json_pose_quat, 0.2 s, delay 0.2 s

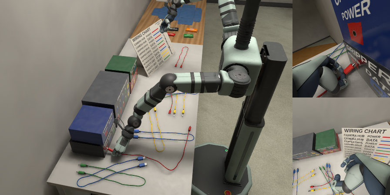R 479 -310 1158, -11 84 -53, 65 -35 -68, 14, tips 14 20 90, 14 58 91, 5 37 62, -8 34 56. L 618 418 813, 48 2 -88, 2 -100 -1, 0, tips 13 -31 91, 16 -44 92, 5 -38 53, -8 -36 47. Base. Camera 268 1161 1867, 17 -74 -65, -98 -22 -1
{"right": {"position": [0.479, -0.310, 1.158], "rotation": [0.467, -0.812, -0.328, -0.123], "gripper": 0.014, "thumb": [0.014, 0.020, 0.090], "index": [0.014, 0.058, 0.091], "middle": [0.005, 0.037, 0.062], "ring": [-0.008, 0.034, 0.056]}, "left": {"position": [0.618, 0.418, 0.813], "rotation": [0.007, -0.969, -0.009, -0.245], "gripper": 0.000, "thumb": [0.013, -0.031, 0.091], "index": [0.016, -0.044, 0.092], "middle": [0.005, -0.038, 0.053], "ring": [-0.008, -0.036, 0.047]}, "base": [0.000, 0.000, 0.000]}

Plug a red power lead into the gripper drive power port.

{"right": {"position": [0.480, -0.310, 1.158], "index": [0.014, 0.058, 0.092], "middle": [0.006, 0.036, 0.063]}, "left": {"position": [0.615, 0.418, 0.813], "rotation": [0.007, -0.969, -0.008, -0.247], "thumb": [0.016, -0.041, 0.085], "index": [0.018, -0.034, 0.086], "ring": [-0.008, -0.036, 0.046]}}
